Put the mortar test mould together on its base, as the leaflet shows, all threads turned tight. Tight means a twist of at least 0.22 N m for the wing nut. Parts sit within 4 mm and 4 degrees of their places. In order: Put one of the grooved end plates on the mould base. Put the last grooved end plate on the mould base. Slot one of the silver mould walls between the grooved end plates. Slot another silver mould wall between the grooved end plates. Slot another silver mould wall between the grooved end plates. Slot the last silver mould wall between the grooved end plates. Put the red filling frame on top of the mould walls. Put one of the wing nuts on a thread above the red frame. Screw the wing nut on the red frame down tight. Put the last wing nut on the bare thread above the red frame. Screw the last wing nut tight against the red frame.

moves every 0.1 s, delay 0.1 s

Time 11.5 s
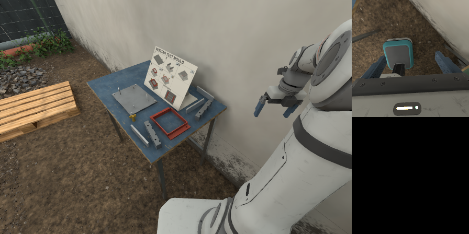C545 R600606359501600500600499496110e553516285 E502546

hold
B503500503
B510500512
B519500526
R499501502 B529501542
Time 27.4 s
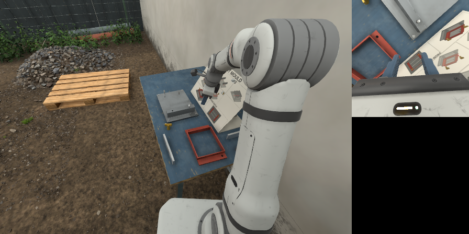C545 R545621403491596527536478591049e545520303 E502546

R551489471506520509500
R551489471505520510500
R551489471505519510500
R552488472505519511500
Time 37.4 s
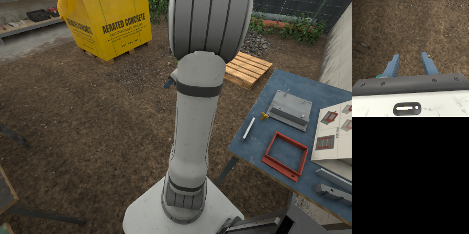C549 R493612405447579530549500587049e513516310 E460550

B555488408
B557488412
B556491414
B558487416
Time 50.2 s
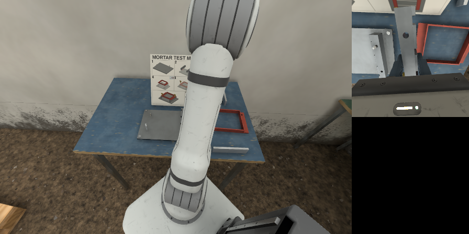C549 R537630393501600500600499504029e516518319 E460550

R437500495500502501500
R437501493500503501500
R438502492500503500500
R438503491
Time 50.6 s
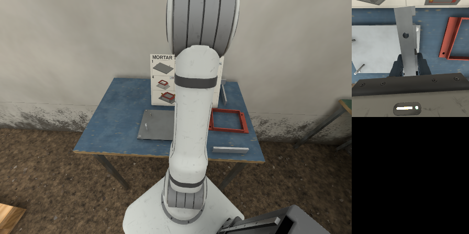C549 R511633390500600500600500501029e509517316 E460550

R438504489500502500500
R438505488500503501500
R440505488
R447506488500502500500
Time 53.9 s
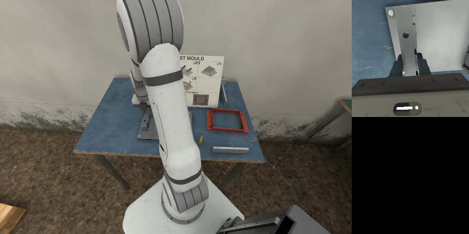C549 R466647383500600500600500494029e492522323 E460550

R500495501
R499496500
R498496499
R500496498
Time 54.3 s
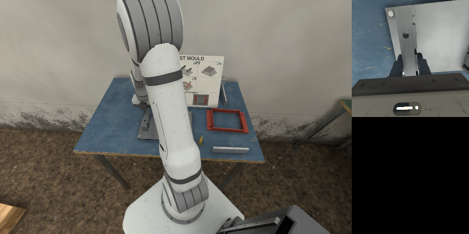C549 R465647383500600500600500494029e492522324 E460550

hold
R502496498
R502496500
R501495501
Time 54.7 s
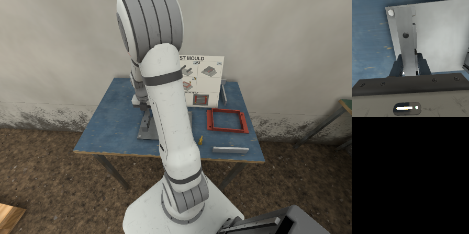C549 R466647383500600500600500494029e492522324 E460550

R500495501
R499497500
R500498499
R500497499
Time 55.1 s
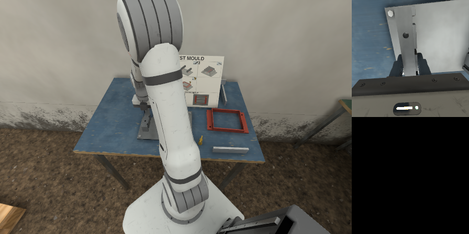C549 R465648383500600500600500494029e491522324 E460550

hold
hold
R500503499
R500510499
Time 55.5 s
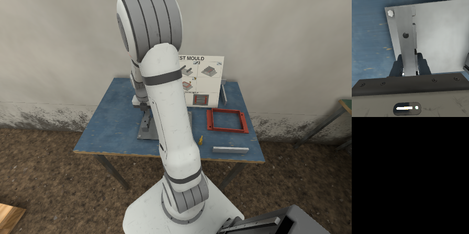C548 R465649383500600500600500494029e491522325 E460550

R501513499
R501510499
R501509499
R500509499
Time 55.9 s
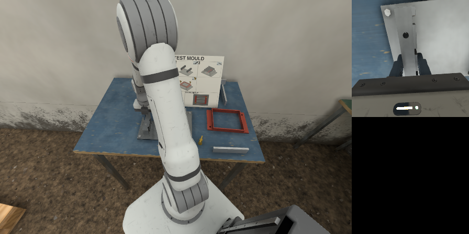C549 R466657383500600500600500494029e489525329 E460550

R500506500
R500502499
R501498499
hold
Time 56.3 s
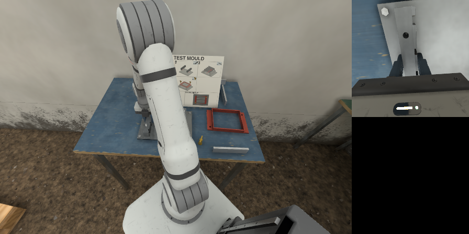C549 R465659383500600500600500494029e488526332 E460550

hold
R500501499500500500514
hold
hold
hold
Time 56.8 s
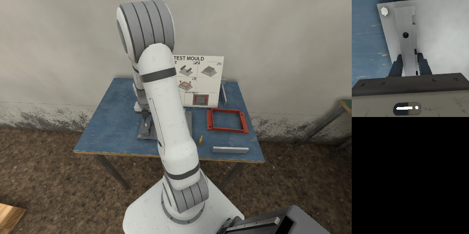C548 R465659383500600500600500494040e488526332 E460550

hold
hold
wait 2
R501481500
R504462499500498500500
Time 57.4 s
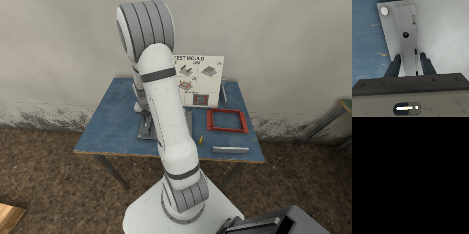C548 R465659383500600500600500494043e489525330 E460550

R517451493501490500500
R532456486500481500487
R546469480500476500500
R555483476500474500500
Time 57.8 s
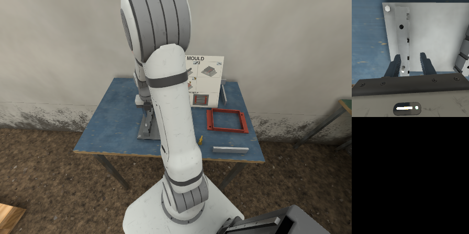C548 R474641379500600500599500512043e499517314 E460550

R560493474500474500500
R561498474499474500500
R561500473499474499500
R561501473500473499500
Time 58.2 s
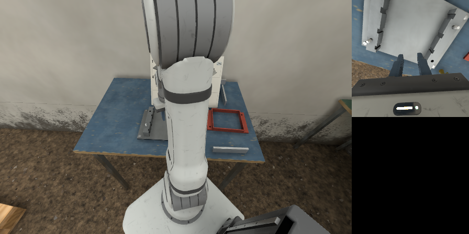C548 R498638369499600500588501547030e508514302 E460550

R561501473500473499500
R562501474500473499500
R561501475500474499500
R561501474500474499500
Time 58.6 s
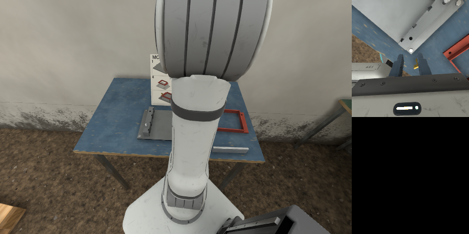C548 R523638358499600500565500576030e511513294 E460550

R561501474500474499500
R562502474500473499500
R562504475500473499500
R560507475500474499500
